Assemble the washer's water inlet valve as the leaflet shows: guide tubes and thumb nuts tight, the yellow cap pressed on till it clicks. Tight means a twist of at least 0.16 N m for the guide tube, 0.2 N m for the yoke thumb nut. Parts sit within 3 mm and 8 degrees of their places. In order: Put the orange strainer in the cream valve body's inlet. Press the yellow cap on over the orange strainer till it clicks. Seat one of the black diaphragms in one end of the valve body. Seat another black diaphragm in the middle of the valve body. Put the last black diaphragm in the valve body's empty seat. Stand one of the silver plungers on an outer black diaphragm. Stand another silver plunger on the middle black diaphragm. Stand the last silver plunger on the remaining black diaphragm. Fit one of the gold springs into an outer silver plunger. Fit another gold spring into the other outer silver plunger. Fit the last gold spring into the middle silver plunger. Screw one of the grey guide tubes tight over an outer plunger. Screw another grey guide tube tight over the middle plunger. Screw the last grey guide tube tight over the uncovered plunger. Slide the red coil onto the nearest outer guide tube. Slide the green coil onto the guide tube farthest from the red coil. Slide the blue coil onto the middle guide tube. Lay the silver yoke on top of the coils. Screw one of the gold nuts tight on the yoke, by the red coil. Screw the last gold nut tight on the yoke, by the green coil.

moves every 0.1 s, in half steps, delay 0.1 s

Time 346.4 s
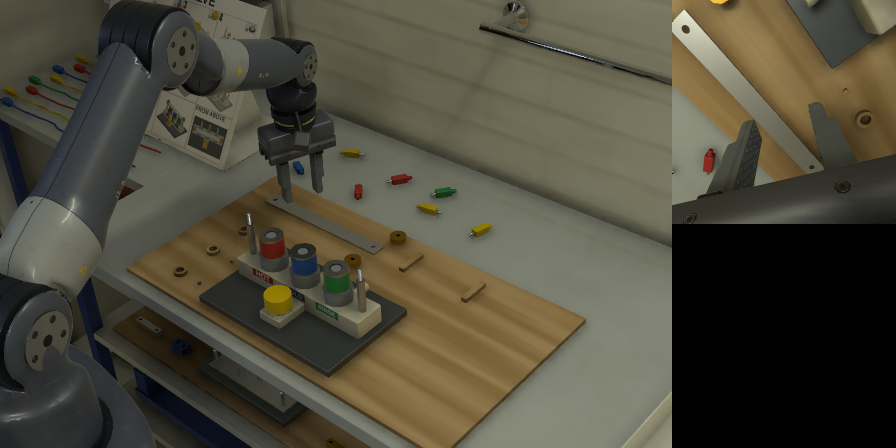C535 R473729605500600500414500449042e438629537

R497540556500454500500
R501524526502476498500
hold
hold
hold
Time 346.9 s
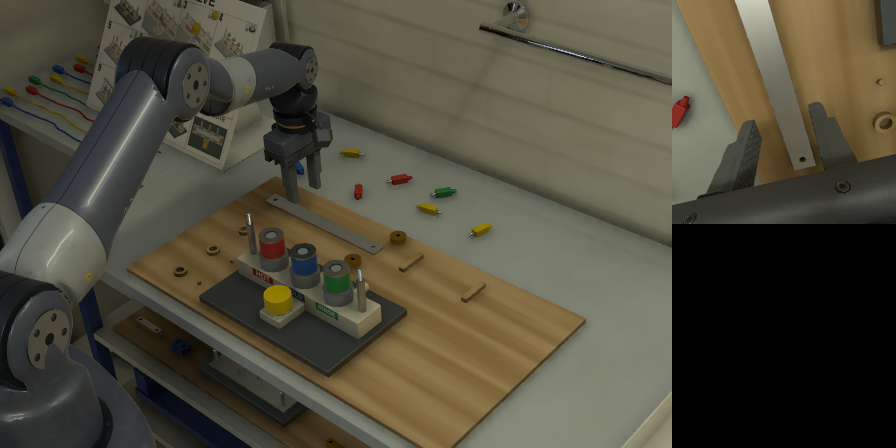C535 R473736615500600500432500427042e439644545

R521518479500500500495
R540538462
R534546466
R515542481500502500500
R505530490
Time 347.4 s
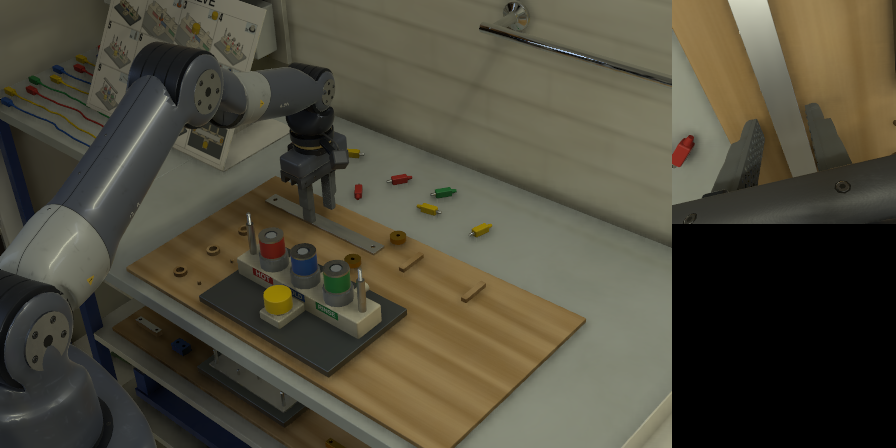C535 R479744610500600500432500427037e443646544

R502516496
R500506498
hold
hold
R500498498500500500463
hold
